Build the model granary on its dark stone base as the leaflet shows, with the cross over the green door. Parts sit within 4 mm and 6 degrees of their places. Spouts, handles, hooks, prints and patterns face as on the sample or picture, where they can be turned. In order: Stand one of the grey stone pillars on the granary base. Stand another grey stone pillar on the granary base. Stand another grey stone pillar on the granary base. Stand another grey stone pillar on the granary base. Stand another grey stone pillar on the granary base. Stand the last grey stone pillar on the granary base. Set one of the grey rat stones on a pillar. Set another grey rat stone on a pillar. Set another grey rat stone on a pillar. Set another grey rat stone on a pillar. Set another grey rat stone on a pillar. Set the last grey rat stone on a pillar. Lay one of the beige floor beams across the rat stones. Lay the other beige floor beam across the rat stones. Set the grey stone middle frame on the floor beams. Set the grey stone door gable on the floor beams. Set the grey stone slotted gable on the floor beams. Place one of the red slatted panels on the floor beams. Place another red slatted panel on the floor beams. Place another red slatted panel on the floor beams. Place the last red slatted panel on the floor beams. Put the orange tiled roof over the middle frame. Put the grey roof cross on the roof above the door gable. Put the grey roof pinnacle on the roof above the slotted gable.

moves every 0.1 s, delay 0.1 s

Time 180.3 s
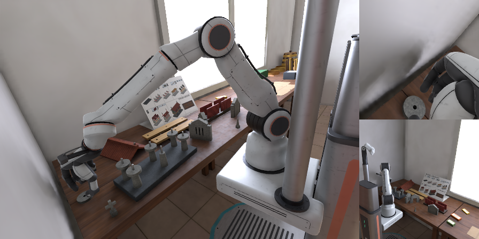C522 R399610368494599488410499543032t522529659i522603660m509562605r486557593l469555585e525498386

hold
R501507500
R501513500
R501514500
R501509500
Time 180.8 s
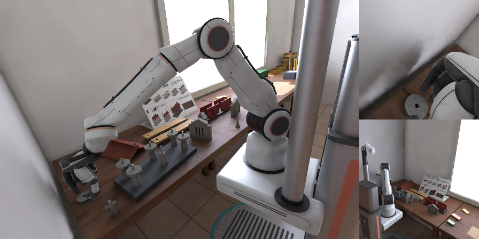C522 R399613368493599488410499543032t522529659i522603660m509562605r486557593l469555585e524499386

R501504500
hold
hold
R501502501t501505496i501495496
R501504501
hold
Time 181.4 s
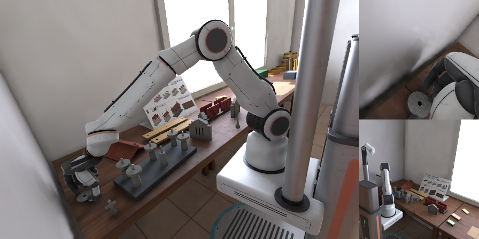C522 R399615368493599488410499543030t522530657i523602659m509562605r486557593l469555585e522500386

R501501500t500501502i500499500
Rt500509501i501491499m500500496r500500497l501501497
Rt501516498i502485496r500500496l501501496
Rt502518496i503483494m500500495r500500496
R501500501t502519493i503481491m500500495r500500496l501501496
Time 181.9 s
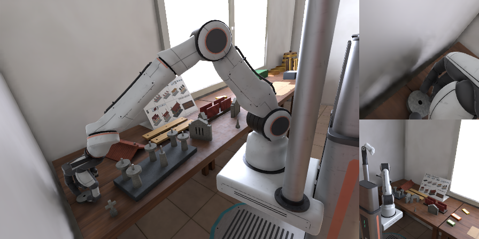C522 R399616368493599488410499543025t523534656i523599657m509562602r486557591l470556582e522500386

R501492501t502519492r500500496
R501481501m500500496r500501496l501501497
R501464500t501518493m500500496r500501496l500501497
R502452500
R504446501500502500500m500500496r499501496l500501497
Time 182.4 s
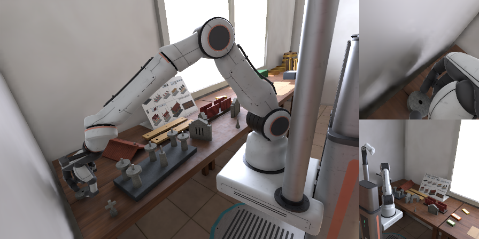C522 R399608368493599488410499543023t524536655i523599657m509562595r486558585l470558577e525498386

R509448504500505500500m500500496l500501497
R522459509500511500500
R535472514500516499500t500517493m500502498r500502498l500501498
R541485516500518499500
R544493518500519499500
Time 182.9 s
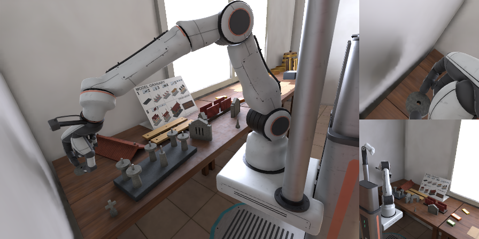C522 R408585372490599489418498557023t524536655i524598656m509563590r486559580l469559573e540490389

R545497518500519499500
R544497518501519499500
R545497519501519498500
R545498519500519498500
R544498519500519498500
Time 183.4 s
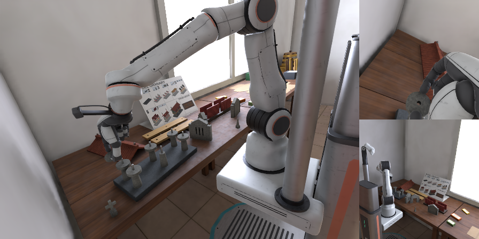C522 R432582381486599493443498582024t524536655i524598656m509564589r486560580l469560572e556485392

R544497518501519498500
R544497518501519498500
R545498519501519498500
R544499519500518498500
R543502518500516498500
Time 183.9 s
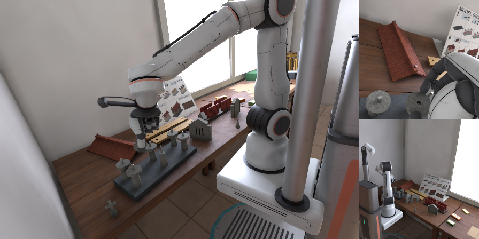C522 R456580391485599498476498597024t524536655i524598656m509564589r486560580l469560572e569483396

R533508514501510498500
R520513509501505498500
R510510505
hold
hold
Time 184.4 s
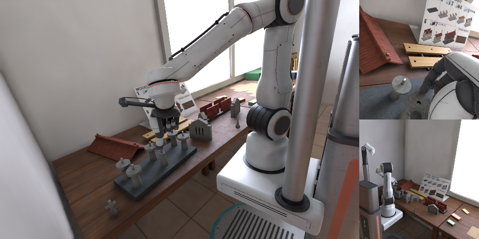C522 R470584397486599500492498600024t524535655i524598656m509564589r486560580l469560572e577483399

hold
R501500501499500503500
R502501501498500509500
R504501501498500513500
R504501500498501514500
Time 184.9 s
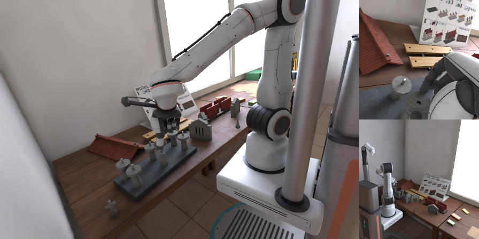C522 R470585397480598499493499600024t524535655i524598656m509564589r486560580l469560572e580483400

R503502500498501511500
R501504501
R500504501
R501505501
R501505501
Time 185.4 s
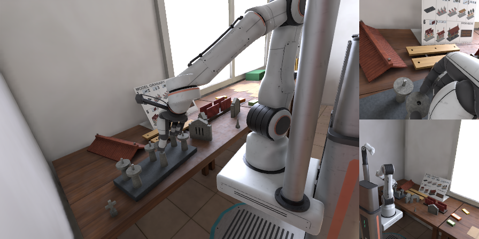C522 R470586397466594498494500600024t524535655i524598656m509564589r486560580l469560572e586484403

R501505501
R500504500
R500504500
R501504501
R501504501
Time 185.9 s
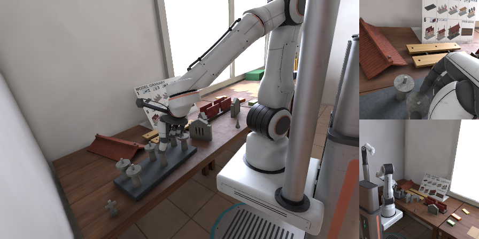C522 R470589397466594498494500600024t524535655i524598656m509564589r486560580l469560572e584484402

R500504501
R501505501
R501505501
R501504500
R501504500
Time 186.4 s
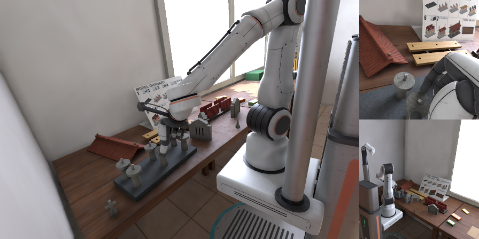C522 R470592397466594498494500600024t524535655i524598656m509564589r486560580l469560572e583484401

R501504500
R500503501
R500501501
R501499501
Ri503483493r500501499
hold
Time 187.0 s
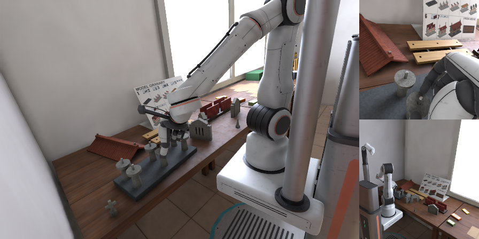C522 R470594397466594498494500600024t524535655i524598656m509564589r486560580l469560572e582484401

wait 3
Rt500517494
R500501500t500508497i501492497
Rt501500500i500500501
Rt500499500i500501500
Rt500498500i500502500
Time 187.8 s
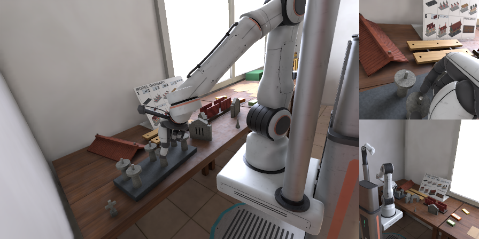C522 R470594397466594498494500600024t523535655i524598656m509564589r486561579l469560572e582484401

Rt500497500i500503500
Rt499496502i499504502
Rt499496504i499504504m500498506r500499502l500499502
R501498501m500497510r500497509l501497507
R501490501m500498511r500498507l501498505
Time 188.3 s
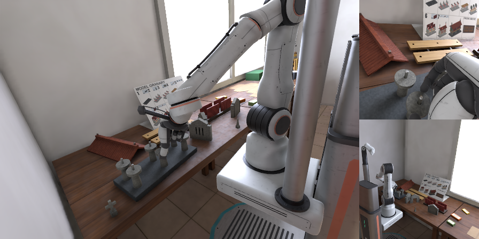C522 R470594397466594498494500600031t523531657i523603659m509564591r486561580l469560572e581484401

R500481501m500500509l501498507
R500474501r500497505l500500504
R501473501m500500503r500497505l500500504
R501481500m500500502r500498504l500500502
Rr500501502l501500502
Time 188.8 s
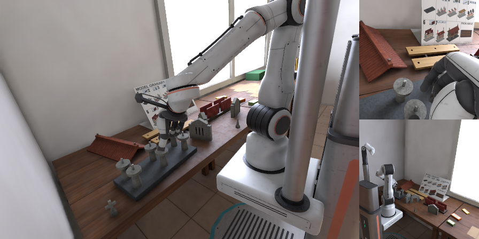C522 R470584397466594497493500600032t523530659i523604660m509562604r486556590l469557582e587484403

Rr500501502l501499501
R500500501l501499501
Rl500499501
Rr500501501
R500500501
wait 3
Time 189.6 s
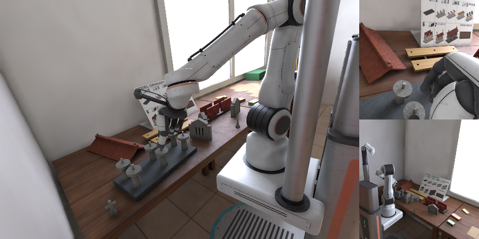C522 R470583397466594498494500600032t523530659i523604660m509562605r486557594l469556584e587484403

Rt500499501i500501502m500500501
Rt501491509i500511511m499501516
Rt502476516i503528517m498513544
Rt496466515i508537513m498553565
Rt498468507i507530504m501582552
Rt501479500i507513499m502571524
Rt501490498i505504499m502533502
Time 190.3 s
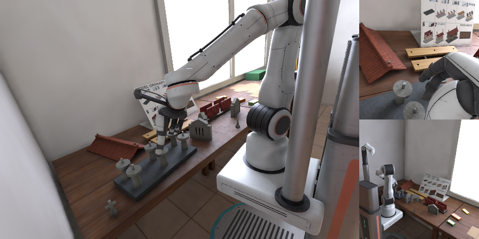C522 R470583397466594498494500600112t520494677i529645678m507611675r486557594l469556584e587484403

Rm501511499
hold
hold
R499486503500499500500t500506501i500491501m500491500
R495474508500497499500t500511501i500485501m500487500
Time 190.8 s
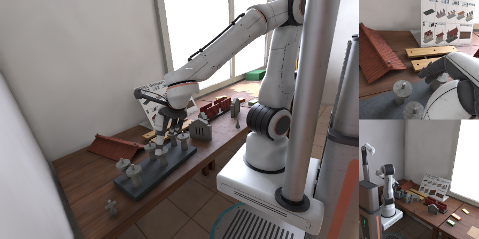C522 R470583397466594498494500600136t522484675i534649677m509649678r486557594l469556584e587484403

R487478522500494497500t500512501i500486500m500487500
R478490537501492496500t500513500i500488500m500488500
R475502546502490495500t499513500i500488500m500488500
R476509549502489495500t500512500i500487500m500488500
R479513550503490496500t500513500i500488500m500488500
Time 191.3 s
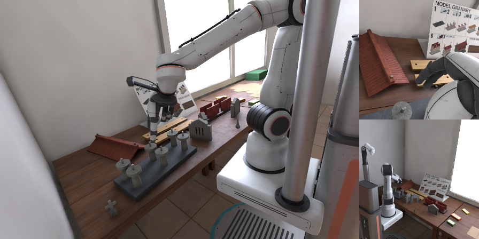C522 R462576411473596494481501598103t522503677i534627678m509629678r486557594l469556584e588484400

R483513551503490496500t500512500i500488500m500488500
R487513551504490496500t500511500i500495500m500488500
R491513553504490497500t500509500i500495500m500495500
R495514554504489497500t500503500i500497500m500496500
R498514553504489497500t500503500
